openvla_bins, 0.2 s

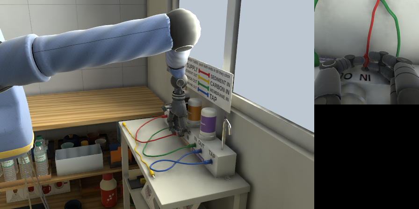R 97 141 1388, -1 94 33, -35 -31 88, 7, tips 0 -16 159, 15 13 161, -15 13 160. Base. Camera 641, 0 -94 -33

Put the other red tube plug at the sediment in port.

130 128 129 128 128 128 0 128 129 128 128 128 128 128 127 128 128 128 128
